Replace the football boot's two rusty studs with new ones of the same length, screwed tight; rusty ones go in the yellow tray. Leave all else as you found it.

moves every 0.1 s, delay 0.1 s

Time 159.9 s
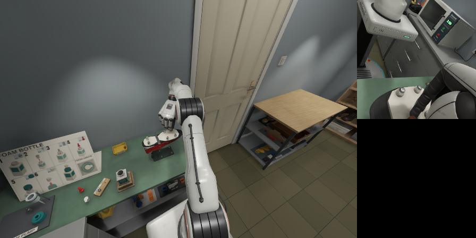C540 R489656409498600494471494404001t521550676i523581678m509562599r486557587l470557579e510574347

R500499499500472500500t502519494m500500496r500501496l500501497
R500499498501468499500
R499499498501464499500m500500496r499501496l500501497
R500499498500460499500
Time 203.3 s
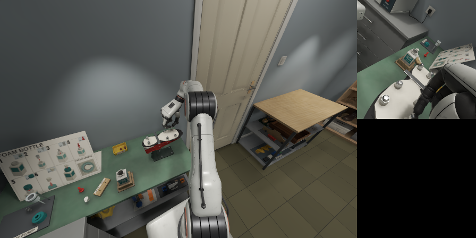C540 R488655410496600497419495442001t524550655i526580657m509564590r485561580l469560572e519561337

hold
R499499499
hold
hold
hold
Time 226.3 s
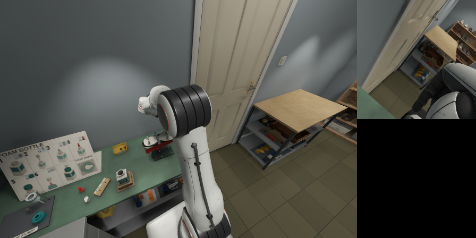C540 R490655410505600503576494565017t521539677i522593679m509561605r486557593l470555584e506541303

R501501499499464501500t500505500i500493500
R501501500498467501500t500505500i501493500
R501502500498472501500t500505500i501493500
R501501500498478501500t500505500i501493500
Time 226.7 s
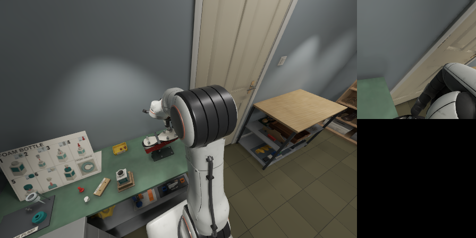C540 R490656410503600502536497593006t522546677i522584679m509562605r486557593l470555584e513537295

R501500499499488501500t500505500i501493500
Rt499499500
Rt500507498i501492497m500500499r500501499l500500499
R501501499t500515495i502485494m500500496r500501496l500500497
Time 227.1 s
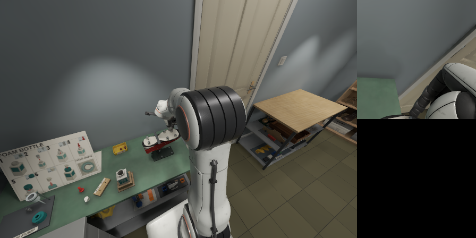C540 R490656410503600501526498597003t522547677i523580679m509562605r486557593l470555584e514537294

Rt501522493i503479492m500499495r500500496l501501496
R501500499501508500500m500500495r500500496l501501496
R501500498503517500500i504480492m500500495r500500496l501501496
R500500498504523500500t502520493m500500496r500501496l501501497
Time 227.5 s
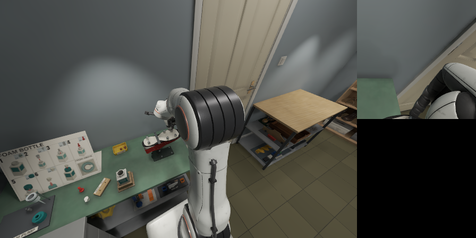C540 R490656410502600503537497593000t521549677i523580679m509562599r486557588l470557579e513537295

R501500498503527500500m500500496r500501496l500501497
R500500498502531499500t504519494m500500496r500501496l500501497
R500500499501534499500m500500496r500501496l500501497
R500500499500535499500m500500496r499501496l500501497
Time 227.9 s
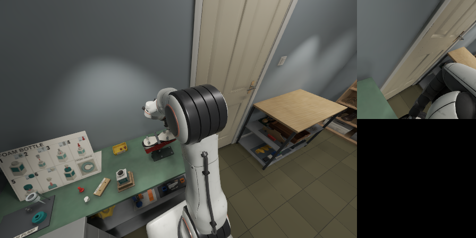C540 R490656410503600505574494567000t520549676i524580679m509562593r486558583l470558575e507540302

R500500499499537499500
R500500500499537499500t505519494m500501497r499502498l500501498
R500500500499538499500
R500500499500539499500t506519494i502480492m500502498r500502499
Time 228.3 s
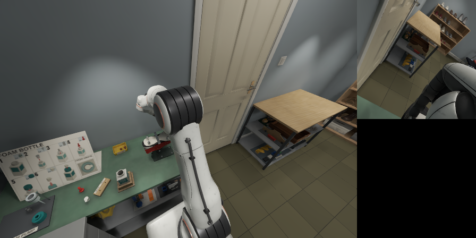C540 R490656409505600502598494519000t520549676i524580679m509563590r485560580l469559572e499548316

R500500500500540499500
R500500500499540500500
R500500500499540500500
R500500500499542500500
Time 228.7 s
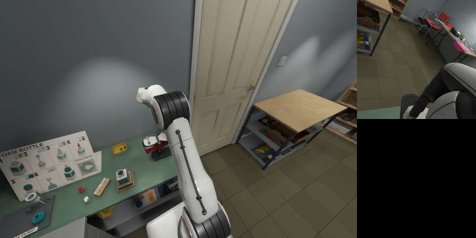C540 R489656409506600498592494460002t521549676i523580678m509564589r486561579l469559572e495560330

R500500500500543500500
R500500500500545500500
R500499500500547501500
R500499501500546502500
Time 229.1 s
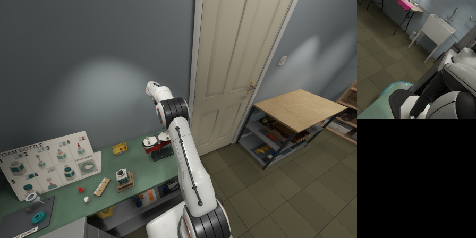C540 R489656409504600496547494412002t523549676i523580678m509564589r486561579l469559572e499573343

R501499500500543502500
R501499500500538501500
R501499500500534501500
R501499500500531501500
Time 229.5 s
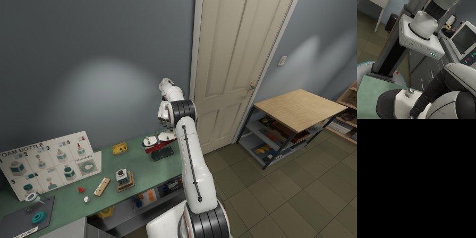C540 R489656409501600494491494401002t523549676i523580678m509564589r486561579l469559572e506576347

R501499500500529502500
R501499500500525502500
R501499500501522501500t502515495i502484494
R501498500501514501500t501506498i501494498
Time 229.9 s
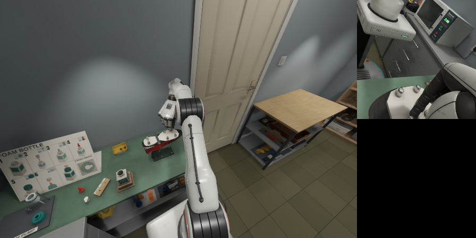C540 R489656409499600494455494411002t522549676i523580678m509564589r486561579l469559572e513572345

R501497499t500499500i500501500
R500495499501501501500i500501500
R500493499501499501500t501498500i500501500
R500494499500491501500t501498500i500502500
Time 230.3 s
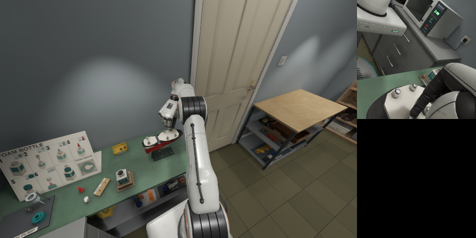C540 R489655409497600495451494413005t522547676i523582679m509564589r486561579l469559572e514570344

R500498499500482500500t500495500i499506500m500499502r500499501l500499501
R499501499500475499500t499490500i498512499m500498507r500498506l501498505
R499500498500471499500t499491500i499512499m500499506r500498505l501498504
R500499498501466500500t499495500m499499510r500498509l501498507
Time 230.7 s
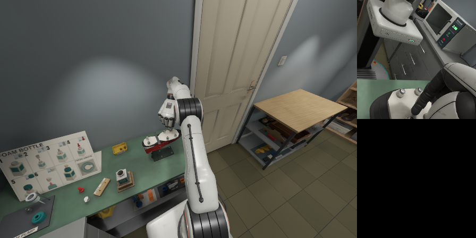C540 R489654409499600495483494402018t522538676i521593678m510562594r486559584l469557576e509574346

R500500498502461499500m499500506r500500506
R500500498500457499500m499501505r500500505l500500504
R499500498498454498500m500500503r500500503l500500502
R500500498498453498500m500500503r500500503l501500502
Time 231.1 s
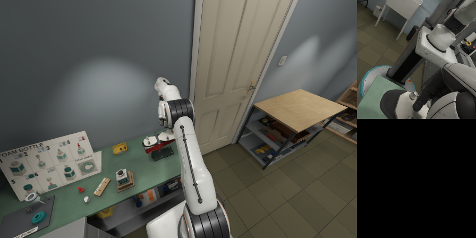C540 R489655409501600495543495410022t521537676i522597678m509562601r486558591l469556581e500573343

R500499498500452498500m500500503r500499502l501500502
R501498498500453498500m500500503r500499502l501500502
R501498498500453499500l500499502
R501499499501454499500
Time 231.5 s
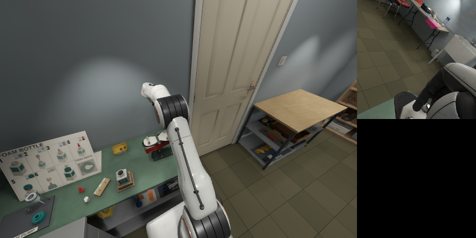C540 R490655409505600497591494459021t521537676i522597678m509561605r486557594l470556584e496561331

R501499499501455500500
R500498499500457500500
R501498499501457499500t500502500l501500500
R501500499501457500500t500504500i500497500
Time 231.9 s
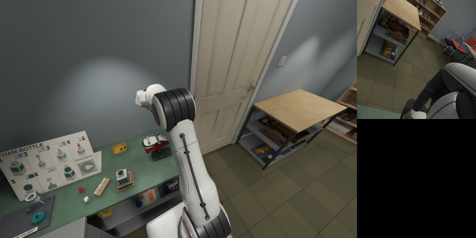C540 R490655410506600501597494523021t521537676i522597678m509561605r486557594l470555585e500548314

R501501499501458500500t500504500
R501501499501460500500t500504500i500497500
R501502499501461501500t500503500i500496500
R501502499500464501500t500503500
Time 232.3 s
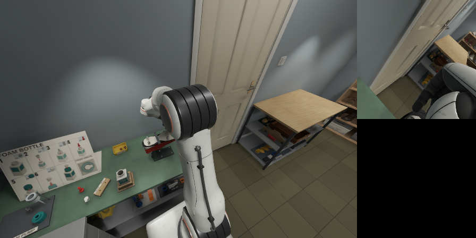C540 R490656410504600504567494574014t522542676i522594678m509561605r486557594l470555585e508540301

R501501499499469501500t500503500i500496500
R500501499500480501500t499503500i499496500
Rt499502500i500496500
Rt499503500i500496500
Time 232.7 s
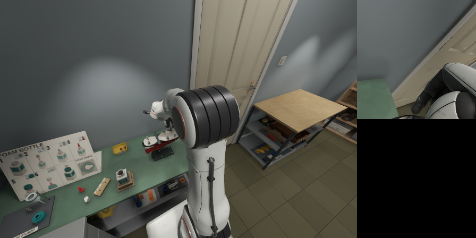C540 R489656410502600504542495591008t522546676i522589678m509561605r486557594l470555585e513537295

Rt499503500i500495500
Ri500495500
Rt500504500i501495500
R501501500501507500500t500499500i501495500
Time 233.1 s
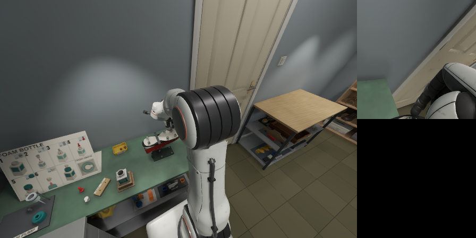C540 R489656410502600504542495591003t522548677i522583678m509562605r486557594l470555585e513537295

R501501499501517500500i501495500
R500501499501525499500t500506498i500496498r500500499l500500499
R500501499501531499500t501515496i501490496m500500496r500500496l500501497
R500501499500534499500t503521494i503483493l501500496
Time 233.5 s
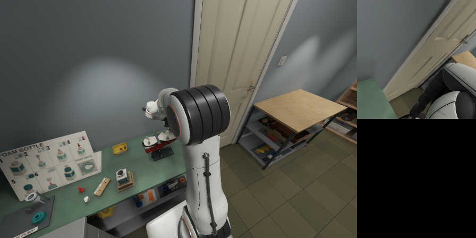C540 R490656410503600505570494572002t520549676i523581678m509562604r486557592l470556583e508540301

R500500499500535499500t503520494m500500495r500500496l501501496
R500500500499536499500i503483494m500500495r500500496l501501496
R500500500499537500500r500500496
R500500500500538500500t504519494m500500496r500501496l500501497
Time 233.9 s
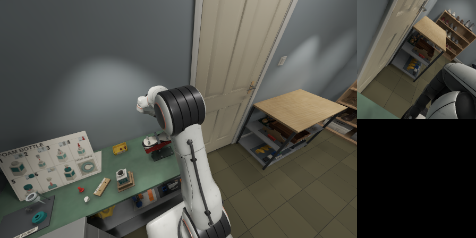C540 R490656409505600502596494526000t520550676i524581678m509562598r486557587l470557578e500547314

R500500500500537499500i502482493m500500496r500501496l500501497
R500500500499538499500
R500500500499539500500m500500496r499501496l500501497
R500500500499539500500
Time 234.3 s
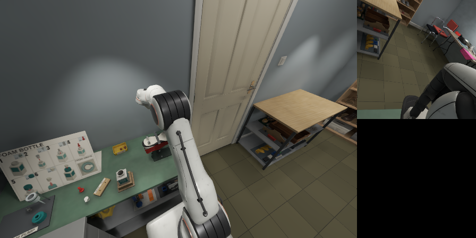C540 R489656409506600499595494470000t521550676i523581678m509562593r486558583l470558575e495558328

R500500500500540500500m500501496r499502498l500501498
R500500500500543501500
R500500500500545501500m500501498r500502499
R500500500500545501500
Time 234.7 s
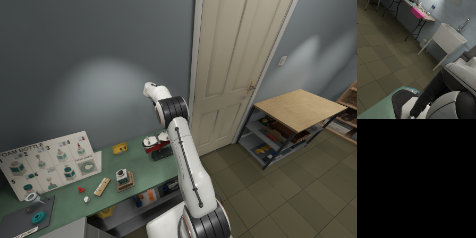C540 R489656409504600496559494420001t521550676i523581678m509563590r486560580l469559573e497571341

R500500500501543501500
R501500500500540501500
R501500500499538501500
R501500500499534502500
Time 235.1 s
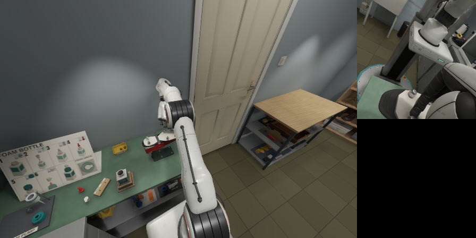C540 R489656409502600494502494400001t522550676i523581678m509564589r486560580l469559573e505576347

R501499500500530502500
R501500500500526501500
R500500500501522501500t503518494i503483494r499501499
R500499499501515501500t501508498i501492498r500501499
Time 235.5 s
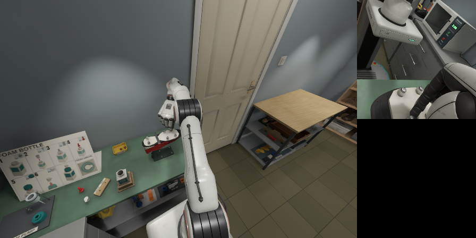C540 R489656410499600494464494407001t522550676i523581678m509564589r486560580l469559573e511573346

R500498499t499500500i500499500r500499500
R500497499t500499500i500501500r500499500
R500494499t500498500i500501500
R500494499500494501500i500502499
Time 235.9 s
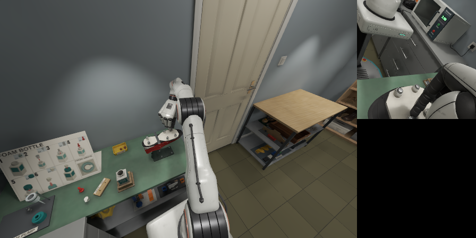C540 R489655409498600494459494409005t521548677i523583678m509564589r486560580l469559573e512572345

R500496499500484500500t500497499i499503499
R500500498501474500500t500492500i499510500m500501505r500499502l500500503
R499501498501467500500t500490500i499512500m500500507r500498509l500499505
R500500498501461499500m500498511r500500507l501496506
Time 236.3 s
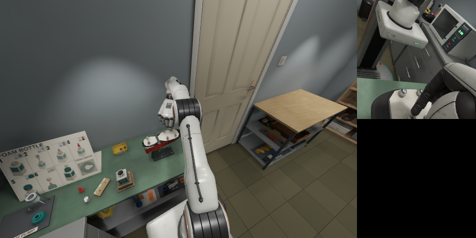C540 R489655409498600495492495400016t521540676i522592678m509564594r486558584l469559576e507574346

R500500498501456498500i499504500m500499506r500499504l501497507
R500499497500452498500r500500503l500500504
R500499497498450498500m499500503l500501504
R501499498498450498500m499500503r500500503l501500502
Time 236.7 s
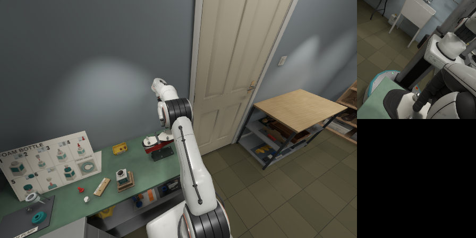C540 R489655409502600496557496418021t521537676i521596678m509562600r486558590l469557582e498570341

R501499499500450498500m500500503r500500503
R501499499501451498500m500500503r500500503l501499501
R501499498501452499500r500499502
R501499498500453499500m500500502
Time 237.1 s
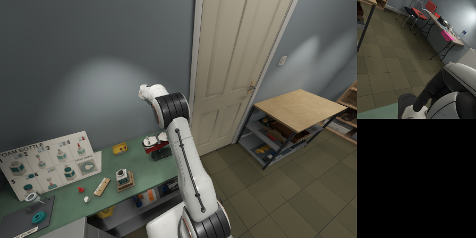C540 R490655409505600499597495477021t521537676i521596678m509562604r486558593l470555584e496556326

R501498499500454499500t500499500i500501500
R501499499501455500500t500504500i500496500
R501500499501455500500
R501501499501456500500
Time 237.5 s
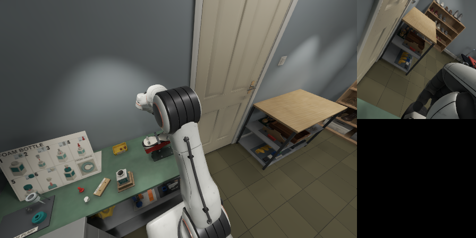C540 R490655410505600502590494543017t521540676i521594678m509562605r486557593l470555584e502544309

R501502499501457500500t500503500i500496500
R501502499500460501500i500496500
R501501499499464501500t500503500i500496500
R501501500500475501500i500495500
